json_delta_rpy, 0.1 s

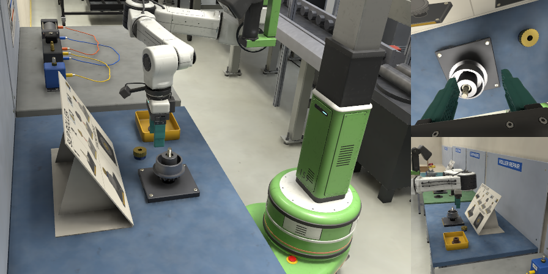R 716 237 149, 0 0 -100, -11 -99 0, 68. Base. Camera 1044 1353 816, -34 -80 -49, -93 35 8

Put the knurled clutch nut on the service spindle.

{"arm": {"position": {"x": 5.8, "y": -19.6, "z": -7.2}, "grip": 0.68}}
